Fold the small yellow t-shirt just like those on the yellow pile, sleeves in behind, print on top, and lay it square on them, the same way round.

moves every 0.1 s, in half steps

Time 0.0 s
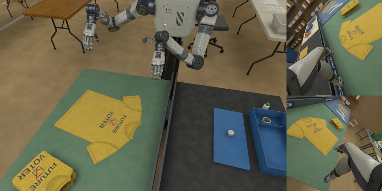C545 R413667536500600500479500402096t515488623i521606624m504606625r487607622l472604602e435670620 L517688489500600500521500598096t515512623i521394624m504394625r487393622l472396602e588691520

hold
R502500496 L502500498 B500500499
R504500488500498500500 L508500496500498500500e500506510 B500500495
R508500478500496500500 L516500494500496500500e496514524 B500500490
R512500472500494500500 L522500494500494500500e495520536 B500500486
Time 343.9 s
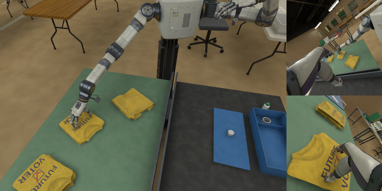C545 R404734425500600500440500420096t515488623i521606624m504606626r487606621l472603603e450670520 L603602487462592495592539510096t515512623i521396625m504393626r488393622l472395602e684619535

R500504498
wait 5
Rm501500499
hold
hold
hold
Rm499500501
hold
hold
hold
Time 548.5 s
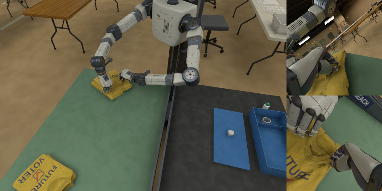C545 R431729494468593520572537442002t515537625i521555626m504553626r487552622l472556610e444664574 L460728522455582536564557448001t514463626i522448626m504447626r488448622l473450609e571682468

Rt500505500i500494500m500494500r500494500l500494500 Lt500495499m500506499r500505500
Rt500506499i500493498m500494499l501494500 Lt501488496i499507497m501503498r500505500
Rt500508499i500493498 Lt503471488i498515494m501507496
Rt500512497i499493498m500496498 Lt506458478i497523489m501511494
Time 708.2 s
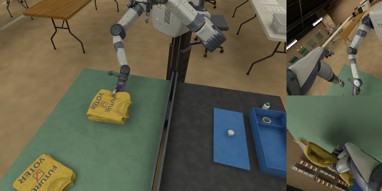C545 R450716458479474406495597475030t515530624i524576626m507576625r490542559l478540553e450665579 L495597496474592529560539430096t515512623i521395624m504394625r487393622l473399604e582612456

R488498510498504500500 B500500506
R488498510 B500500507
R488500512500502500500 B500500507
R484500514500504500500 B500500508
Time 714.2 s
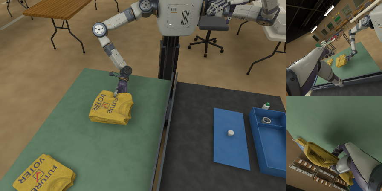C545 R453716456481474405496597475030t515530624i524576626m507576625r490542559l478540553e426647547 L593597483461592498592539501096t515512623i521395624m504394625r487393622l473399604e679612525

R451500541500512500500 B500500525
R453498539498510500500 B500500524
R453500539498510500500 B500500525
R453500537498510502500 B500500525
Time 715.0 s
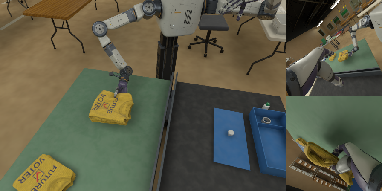C545 R454716456481474405496597475030t515530624i524576626m507576625r490542559l478540553e428639536 L609597490462592493591539515096t515512623i521395624m504394625r487393622l473399604e688612545

R455500537498510500500 B500500524
R455500537498510500500 B500500524
R455500537500510500500 B500500523
R455500535500510500500 B500500522
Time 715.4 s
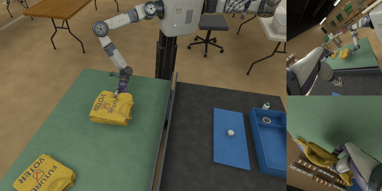C545 R454716455481474405496597475030t515530624i524576626m507576625r490542559l478540553e430636530 L617597494463592490590539522096t515512623i521395624m504394625r487393622l473399604e692612554

R457500537498510500500 B500500522
R457498535498510500500 B500500522
R457498535500510502500 B500500522
R458500533500510500500 B500500522
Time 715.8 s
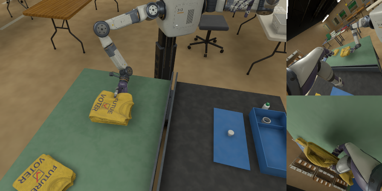C545 R454716455481474405496597475030t515530624i524576626m507576625r490542559l478540553e433633525 L623597498463592487588539528096t515512623i521395624m504394625r487393622l473399604e694612564

R459500535500510500500 B500500522
R458498533498508500500 B500500521
R460498533498508500500 B500500520
R460500531498508500500 B500500520
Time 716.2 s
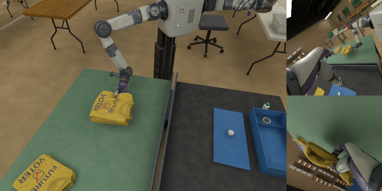C545 R454716455481474405496597474030t515530624i524576626m507576625r490542559l478540553e437630519 L629597502464592485586539533096t515512623i521395624m504394625r487393622l473399604e696612573

R462500531500508500500 B500500520
R462500531500510500500 B500500519
R462498531500510500500 B500500519
R462500529498508500500 B500500519
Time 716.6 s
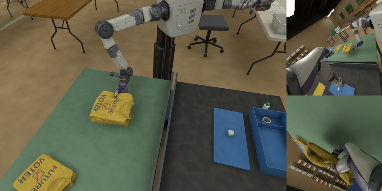C545 R454716455481474405496597475030t515530624i524576626m507576625r490542559l478540553e440628513 L635597507465592483584539539096t515512623i521395624m504394625r487393622l473399604e697612581

R464500529498508500500 B500500519
R464500527500508500500 B500500518
R464498527500508502500 B500500517
R466498527498506502500 B500500517
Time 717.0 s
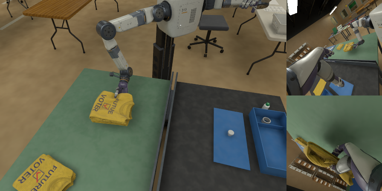C545 R454716455481474405496597475030t515530624i524576626m507576625r490542559l478540553e444626507 L640597512466592481581539543096t515512623i521395624m504394625r487393622l473399604e697612589

R468500526498506500500 B500500516
R468500524500508500500 B500500516
R468498524500508500500 B500500516
R470498522500506500500 B500500515
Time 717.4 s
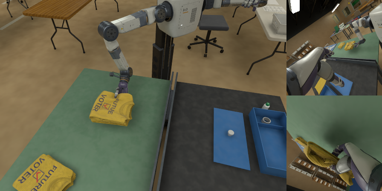C545 R455716455481474405496597475030t515530624i524576626m507576625r490542559l478540553e448625502 L644597516467592479579539547096t515512623i521395624m504394625r487393622l473399604e697612596

R472500522498506500500 B500500514
R474500520498506500500 B500500514
R474500522500506500500 B500500514
R474498520500506500500 B500500513
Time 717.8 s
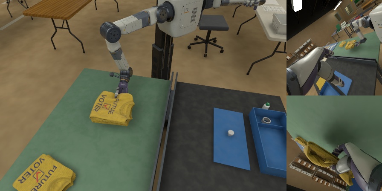C545 R455716454482474405496597474030t515530624i524576626m507576625r490542559l478540553e452625498 L647597520468592478577539550096t515512623i521395624m504394625r487393622l473399604e697612602

R476500518500506500500 B500500512
R476500518498506500500 B500500512
R476500518498506500500 B500500511
R478498518 B500500511
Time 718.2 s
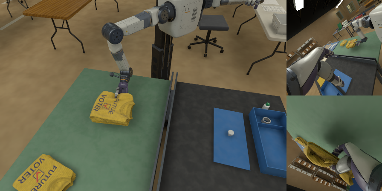C545 R455716455481474405496597474030t515530624i524576626m507576625r490542559l478540553e456625495 L650597523469592477575539553096t515512623i521395624m504394625r487393622l473399604e697612607

R480498514500504500500 B500500510
R482498514500504500500 B500500510
R482500514500504500500 B500500509
R482500514498504500500 B500500508
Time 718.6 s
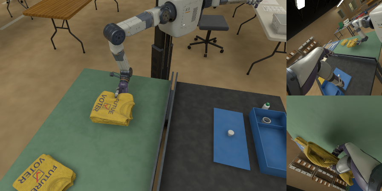C545 R455716454482474405496597475030t515530624i524576626m507576625r490542559l478540553e459625492 L652597526470592476574539556096t515512623i521395624m504394625r487393622l473399604e696612612

R484500512498504500500 B500500508
R486500510 B500500508
R488500510500502500500 B500500507
R488498510500504500500 B500500506
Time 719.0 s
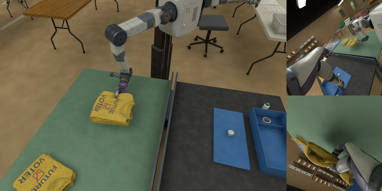C545 R455716454482474405496597474030t515530624i524576626m507576625r490542559l478540553e461625489 L653597528470592475572539557096t515512623i521395624m504394625r487393622l473399604e696612615

R490498508 B500500505
R490498506 B500500505
R490500506 B500500504
R492500506498502500500 B500500503
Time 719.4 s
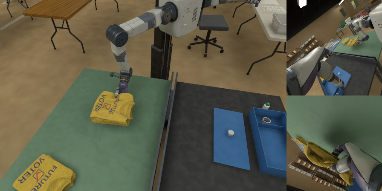C545 R455716454482474405496597474030t515530624i524576626m507576625r490542559l478540553e462625488 L654597530471592475571539558096t515512623i521395624m504394625r487393622l473399604e696612617

R494500504 B500500503
R496500502 B500500503
R498500502
R498500502 B500500501
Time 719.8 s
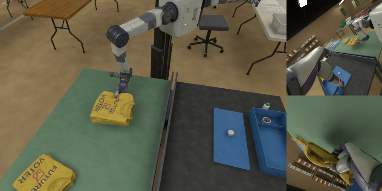C545 R455716454482474405496596474030t515530624i524576626m507576625r490542559l478540553e463626487 L655597531471592474571539559096t515512623i521395624m504394625r487393622l473399604e695612618

R498498502500502500500
hold
hold
R500500500
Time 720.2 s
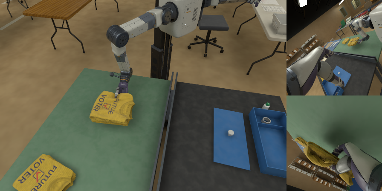C545 R455716454481474405496597474030t515530624i524576626m507576625r490542559l478540553e463625487 L655597531471592474571539559096t515512623i521395624m504394625r487393622l473399604e695612618

hold
hold
hold
hold
hold
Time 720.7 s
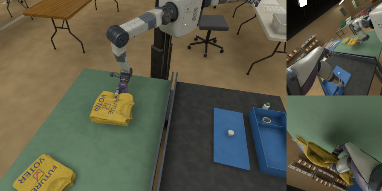C545 R455716454481474405496597474030t515530624i524576626m507576625r490542559l478540553e463625487 L655597531471592474571539559096t515512623i521395624m504394625r487393622l473399604e695612618

hold
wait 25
R500500492
R500500486
R500498482
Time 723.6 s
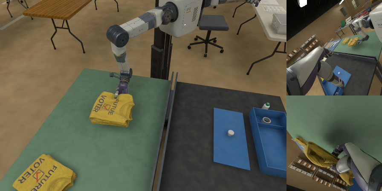C545 R455716453481474405496597474030t515530624i524576626m507576625r490542559l478540553e463625487 L655597531471592474571539559096t515512623i521395624m504394625r487393622l473399604e695612618

R500498480
R500498478500502500500
R500500476
R500500472
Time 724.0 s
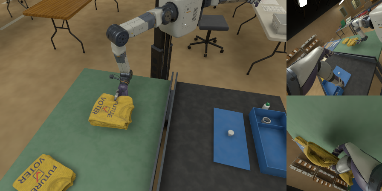C545 R455716449480474405496597475030t515530624i524576626m507576625r490542559l478540553e463624487 L655597531471592474571539559096t515512623i521395624m504394625r487393622l473399604e695612618

R498500468
R497498464
R497498462500502500500
R499498458
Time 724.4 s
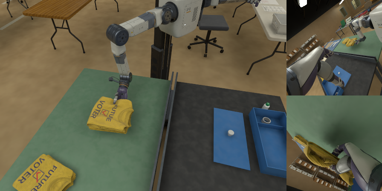C545 R454716442480474406496597475030t515530624i524576626m507576625r490542559l478540553e463623487 L655597531471592474571539559096t515512623i521395624m504394625r487393622l473399604e695612618

R499500456
R499500450500502500500
R499500446
R499498442
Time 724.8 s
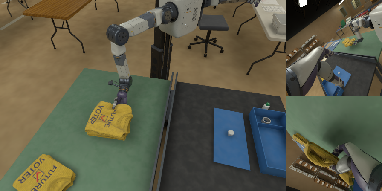C545 R454716430479475406495597475030t515530624i524576626m507576625r490542559l478540553e464623487 L655597531471592474571539559096t515512623i521395624m504394625r487393622l473399604e695612618

R497498440498502500500
R497498438
R497500436500502500500
R499498432500502500500
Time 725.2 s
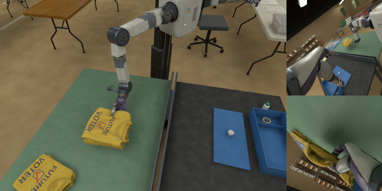C545 R454716417477474406495597474030t515530624i524576626m507576625r490542559l478540553e464625486 L655597531471592474571539559096t515512623i521395624m504394625r487393622l473399604e695612618

R499498432
R497498432500502500500
R497498432500502500500
R497500434500502500500
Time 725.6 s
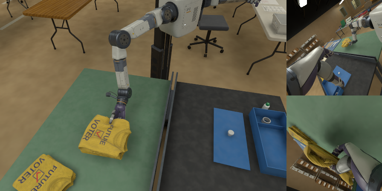C545 R453716403476474406494597475030t515530624i524576626m507576625r490542559l478540553e466628485 L655597531471592474571539559096t515512623i521395624m504394625r487393622l473399604e695612618

R499500434500502500500
R499498436500502500500
R499498438500502500500
R497498442500502500500
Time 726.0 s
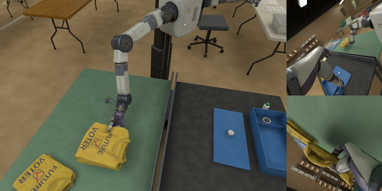C545 R453715390475474407494597475030t515530624i524576626m507576625r490542559l478540553e469634483 L655597531471592474571539559096t515512623i521395624m504394625r487393622l473399604e695612618

R497498446500502500500
R499498448500502500500
R499500452500502500500
R499500456500502500500
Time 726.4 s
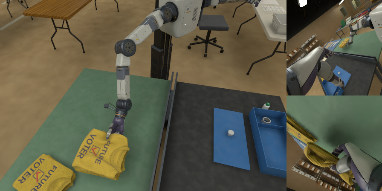C545 R452716380473474407494597475030t515530624i524576626m507576625r490542559l478540553e473640481 L655597531471592474571539559096t515512623i521395624m504394625r487393622l473399604e695612618

R499498460
R499498466
R498498468
R498500472500502500500
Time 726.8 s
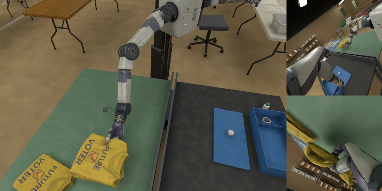C545 R452715372473474407493597475030t515530624i524576626m507576625r490542559l478540553e478645479 L655597531471592474571539559096t515512623i521395624m504394625r487393622l473399604e695612618

R500500474
R500500476
R500498480
R500498482
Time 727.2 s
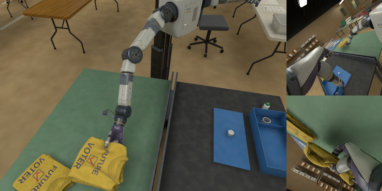C545 R452716368472475407493597475030t515530624i524576626m507576625r490542559l478540553e483650478 L655597531471592475571539559096t515512623i521395624m504394625r487393622l473399604e695612618

R500498484
R500500490
hold
hold
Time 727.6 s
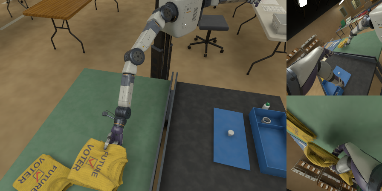C545 R452716365472475407493597476030t515530624i524576626m507576625r490542559l478540553e485653477 L655597531471592475571539559096t515512623i521395624m504394625r487393622l473399604e695612618

hold
hold
hold
R502496502
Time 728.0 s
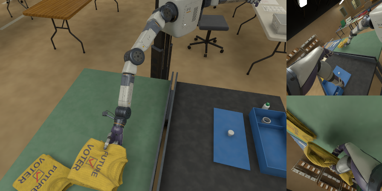C545 R452716365472475407493597476030t515530624i524576626m507576625r490542559l478540553e485653477 L655597531471592474571539559096t515512623i521395624m504394625r487393622l473399604e695612618

hold
R500498500
hold
hold
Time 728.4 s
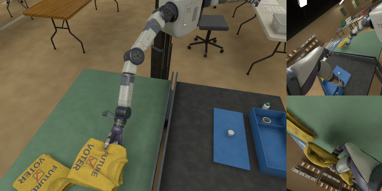C545 R452715366472475407493597476030t515530624i524576626m507576625r490542559l478540553e485652477 L655597531471592474571539559096t515512623i521395624m504394625r487393622l473399604e695612618

hold
hold
L500502502
L500504500
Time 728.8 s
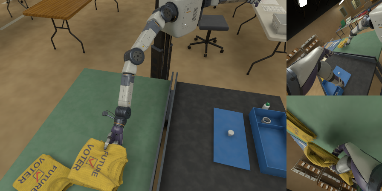C545 R452715366472475407493597475030t515530624i524576626m507576625r490542559l478540553e485652477 L655597531471592475571539559096t515512623i521395624m504394625r487393622l473399604e695612618

R500496500e494492496 L500508500e500508500
Re490492496 L500510500e500512498
Re488494498 L500512500e500514500
Re486496500 L500514500e500516500
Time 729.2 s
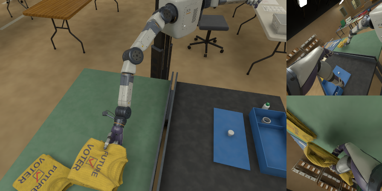C545 R452715365472475407493597476030t515530624i524576626m507576625r490542559l478540553e484651476 L655599531471592474571539559096t515512623i521395624m504394625r487393622l473399604e695614618

Re484498500 L500520502e500520500
Re484498502 L502522502e500522500
Re484498502 L502524502e500524500
Re482500502 L500528500e500528500
